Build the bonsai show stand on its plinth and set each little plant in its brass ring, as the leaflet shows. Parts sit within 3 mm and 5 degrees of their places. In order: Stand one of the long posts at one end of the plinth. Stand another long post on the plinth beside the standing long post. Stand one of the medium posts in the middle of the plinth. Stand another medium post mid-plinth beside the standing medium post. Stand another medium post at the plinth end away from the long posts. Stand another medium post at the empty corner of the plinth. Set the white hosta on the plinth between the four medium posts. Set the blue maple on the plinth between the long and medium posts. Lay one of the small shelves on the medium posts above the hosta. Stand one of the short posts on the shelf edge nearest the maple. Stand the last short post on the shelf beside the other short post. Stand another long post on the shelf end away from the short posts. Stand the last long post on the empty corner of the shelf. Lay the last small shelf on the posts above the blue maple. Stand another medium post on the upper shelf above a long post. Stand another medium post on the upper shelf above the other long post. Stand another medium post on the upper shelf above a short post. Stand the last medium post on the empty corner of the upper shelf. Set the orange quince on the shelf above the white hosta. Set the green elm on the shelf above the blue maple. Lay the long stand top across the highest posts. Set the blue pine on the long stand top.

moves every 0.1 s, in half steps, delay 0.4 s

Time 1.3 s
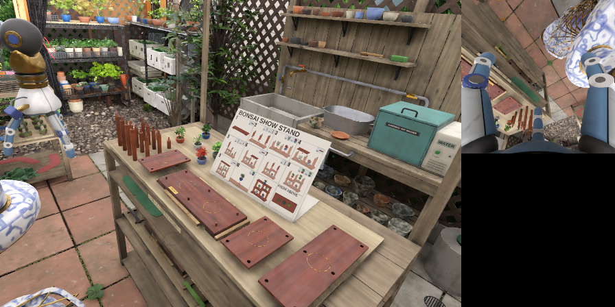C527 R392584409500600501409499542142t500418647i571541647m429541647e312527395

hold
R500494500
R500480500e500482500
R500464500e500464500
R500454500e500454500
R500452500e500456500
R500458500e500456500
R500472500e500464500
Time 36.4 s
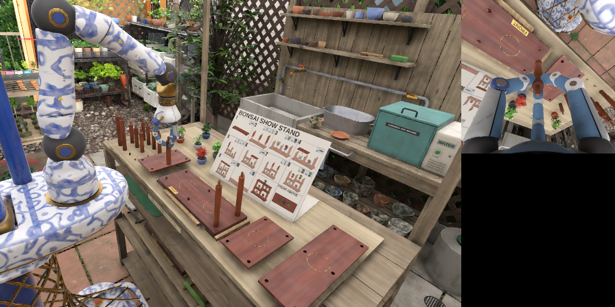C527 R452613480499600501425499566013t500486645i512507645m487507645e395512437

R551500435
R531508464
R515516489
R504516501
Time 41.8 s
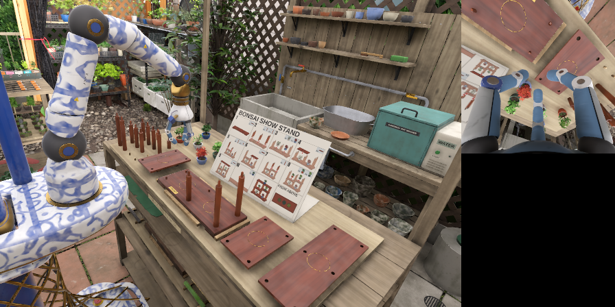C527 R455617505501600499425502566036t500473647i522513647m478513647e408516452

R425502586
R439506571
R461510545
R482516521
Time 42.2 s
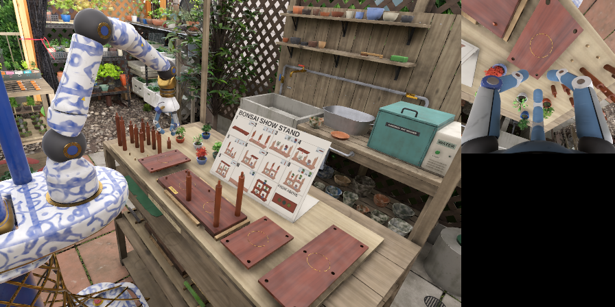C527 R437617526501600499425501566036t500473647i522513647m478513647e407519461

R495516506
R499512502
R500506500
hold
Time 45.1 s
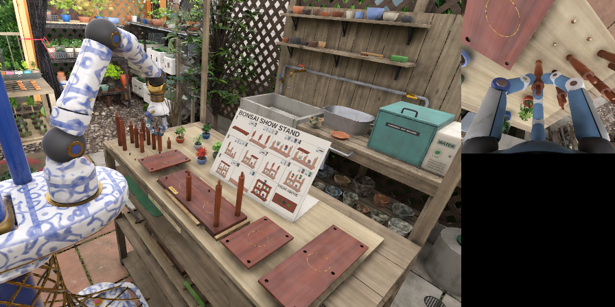C527 R427626537500600500425500566013t500487646i512508645m487507645e408522468

R581466406497500500500
R584474406
R585484404
R587492403
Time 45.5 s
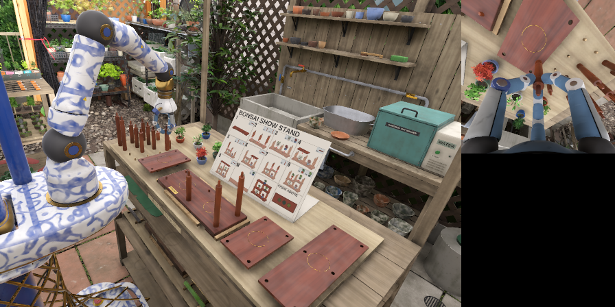C527 R442617521500600501425500566013t500487646i512508645m487507645e407517455

R587496403
R585498404
R585498404
R585498404
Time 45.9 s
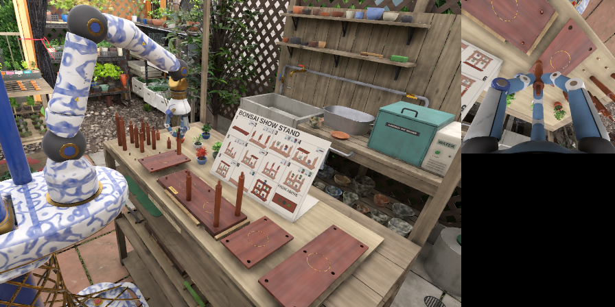C527 R457613504500600500425500566013t500487646i512507645m487507645e408516449

R583496408
R570496423
R554498438497500500500
R532508467
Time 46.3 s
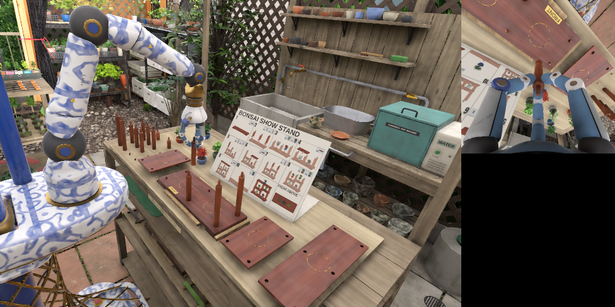C527 R478612481500600501425499566013t500487646i512507645m487507645e414517444

R515516489
R506516502
R502512504
R500508503
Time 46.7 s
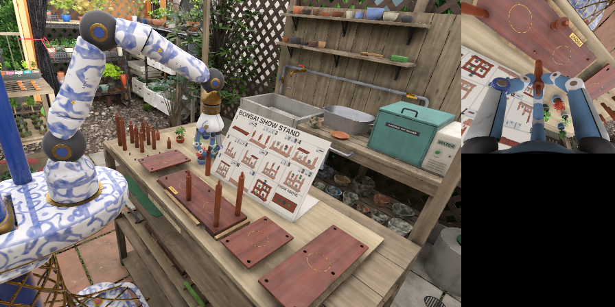C527 R491612466499600500425499566013t500487646i512507645m487507645e421519442

R499502502
R499500502501500498500
hold
hold
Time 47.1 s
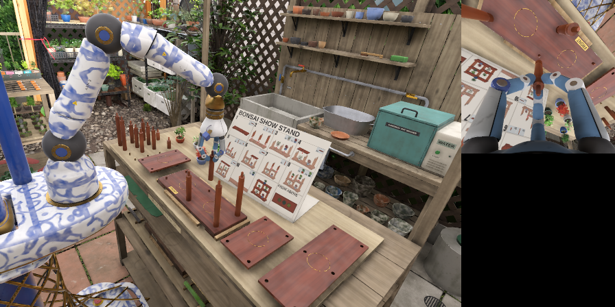C527 R493615466499600500425500566013t500487646i512508645m487507645e422520443

R498506493
R495516488
R495530488
R498538493
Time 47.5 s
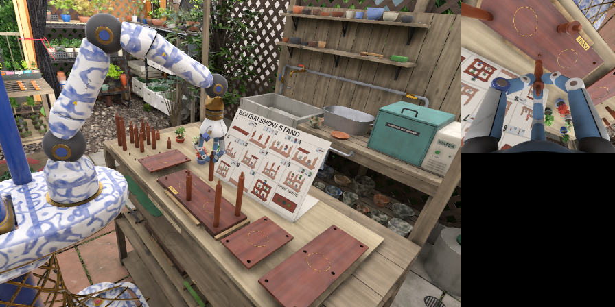C527 R493615466500600500425500566013t500487646i512508645m487507645e422519443

R500536500497500500500
R500528506
R500522506500500500500
R500518503
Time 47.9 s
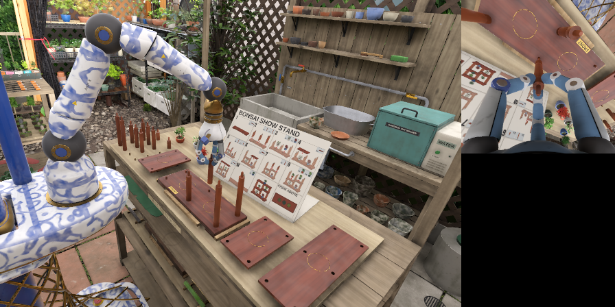C527 R492619464500600500425500566013t500487646i512507645m487507645e422520443

R500514500
R500510500
hold
hold
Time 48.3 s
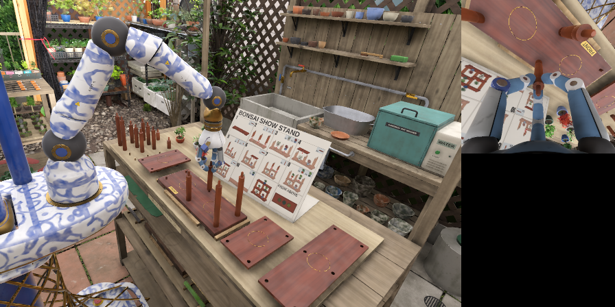C527 R492626465500600499425500566013t500487645i512508645m487507645e426521444

R500500500t500507496i491494495m509495495
R499498502t500500501i499500500m501500500
Rt500499500i501500500m499500500
R500498500t500499500i501501500m499501500
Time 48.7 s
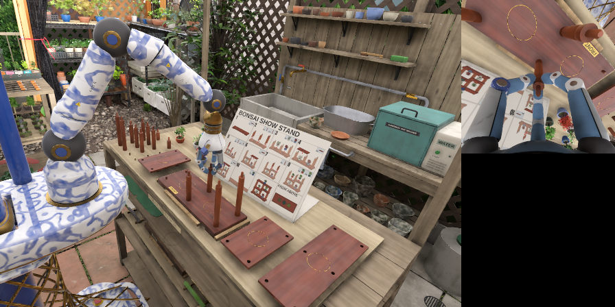C527 R492627465500600499425500566013t500487645i512508645m487507645e426522444

Rt500498499i501501499m499501499
Rt500498499i502501499m498501499
Rt500490500i508505500m492504500
Ri508504501m493504501
Rt500493501
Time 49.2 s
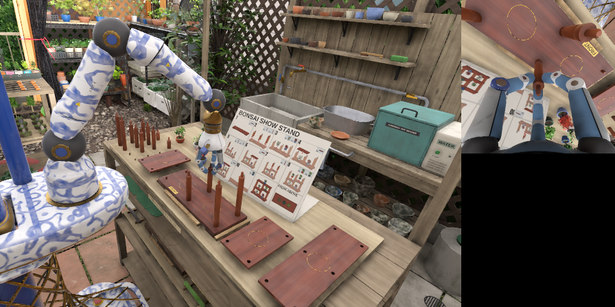C527 R492627465500600499425500566017t500484646i514509646m485509646e426522444

Rt500497501
hold
hold
hold
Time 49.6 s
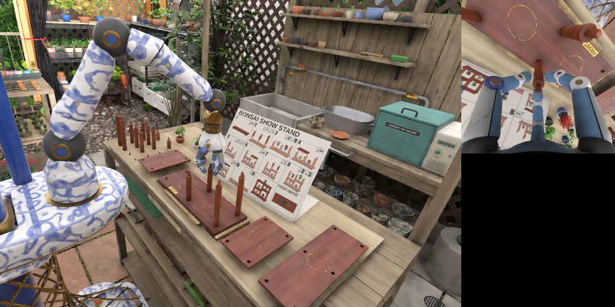C527 R492627465500600499425500566030t500477646i520512646m480511646e426522444

hold
hold
hold
hold
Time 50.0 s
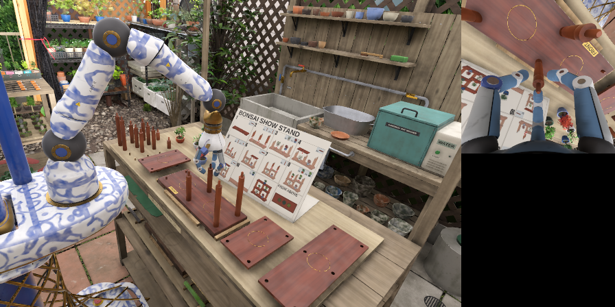C527 R492627465500600499425500566036t500474647i522513646m478513646e426522444

hold
hold
hold
R500488500
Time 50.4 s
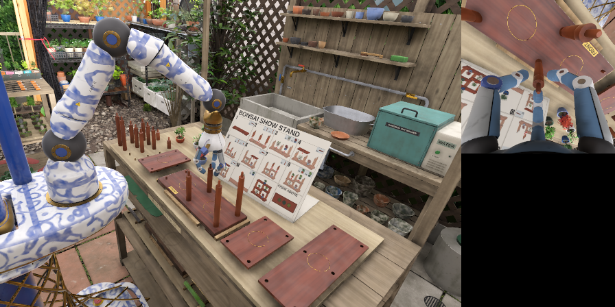C527 R492627465500600499425500566036t500474647i522513646m478513646e426522444

R499474502
R496446505
R489424509
R468410528
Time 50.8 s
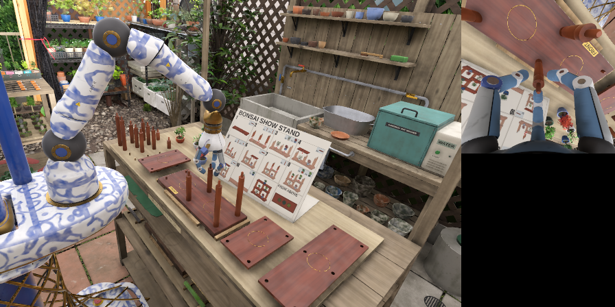C527 R492627465500600499425500566036t500474647i522513646m478513646e426521444

R443412548
R421434570
R408460579
R403482585
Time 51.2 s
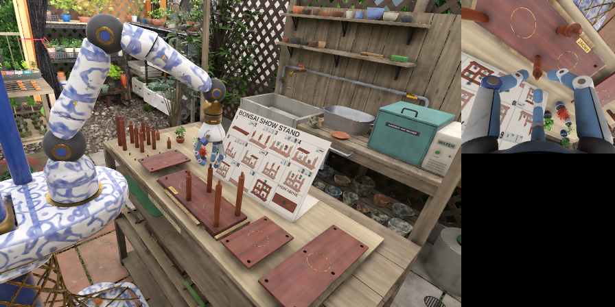C527 R491617466500600500425500566036t500474647i522513646m478513646e421519443

R401492587502500501500
R400498588
R400500588
R401504587
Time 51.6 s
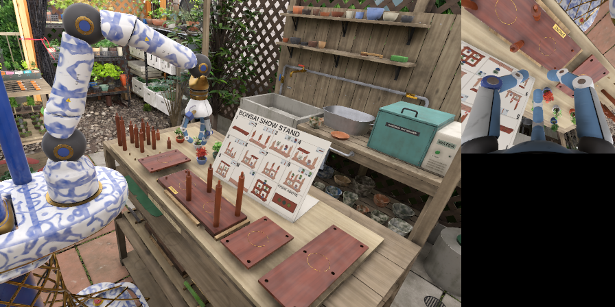C527 R473602481501600499425501566036t500474647i522513646m478513646e406514442

R401506587
R400510588
R401516587
R403524585
